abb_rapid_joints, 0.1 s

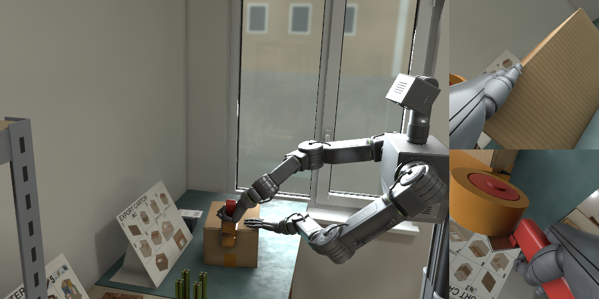R joints 83 0 -98 64 -139 66 89, 689 42 1085, 98 -12 -12, -11 12 -99, 0, tips 18 39 100, 15 48 104, 5 22 76, -6 14 70, -14 19 68. L joints 44 1 -84 73 -22 -54 82, 548 -147 914, 46 -16 -87, -82 29 -49, 25, tips 46 -87 62, 23 -120 82, 4 -129 85, -15 -121 83, -33 -103 73. Torso joints 842. Base. Camera 417 1455 1714, 17 -95 -26, -98 -18 2
T_ROB_R: MoveAbsJ [83.0,0.3,-98.2,63.7,-139.4,65.5,89.5], vmax, fine, tool0;
T_ROB_R: g_MoveTo 0.0;
T_ROB_R: Set_thumb [18.0,38.9,99.9];
T_ROB_R: Set_index [15.2,48.4,103.8];
T_ROB_R: Set_middle [4.9,22.0,76.0];
T_ROB_R: Set_ring [-5.7,13.6,70.1];
T_ROB_R: Set_little [-14.3,18.7,68.1];
T_ROB_L: MoveAbsJ [44.4,0.9,-83.9,73.3,-21.8,-53.9,82.4], vmax, fine, tool0;
T_ROB_L: g_MoveTo 24.5;
T_ROB_L: Set_thumb [46.4,-87.3,62.1];
T_ROB_L: Set_index [22.6,-120.1,81.6];
T_ROB_L: Set_middle [3.9,-128.8,85.4];
T_ROB_L: Set_ring [-14.8,-121.4,82.6];
T_ROB_L: Set_little [-33.2,-102.6,72.5];
Set_torso [841.7];
Set_base [0.0,0.0,0.0];

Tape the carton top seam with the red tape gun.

T_ROB_R: MoveAbsJ [83.6,6.2,-96.4,69.5,-138.5,63.9,89.8], vmax, fine, tool0;
T_ROB_R: g_MoveTo 0.6;
T_ROB_R: Set_thumb [11.0,50.1,94.8];
T_ROB_R: Set_index [16.7,34.0,98.5];
T_ROB_R: Set_middle [4.7,19.0,71.6];
T_ROB_R: Set_ring [-5.8,10.8,62.2];
T_ROB_R: Set_little [-11.0,19.3,67.0];
T_ROB_L: MoveAbsJ [44.4,0.8,-83.8,72.4,-20.5,-53.3,82.1], vmax, fine, tool0;
T_ROB_L: g_MoveTo 20.9;
T_ROB_L: Set_thumb [46.3,-87.3,62.1];
T_ROB_L: Set_index [21.8,-113.7,88.0];
T_ROB_L: Set_middle [4.5,-127.2,87.2];
T_ROB_L: Set_ring [-15.5,-116.5,87.4];
T_ROB_L: Set_little [-34.2,-101.6,72.0];
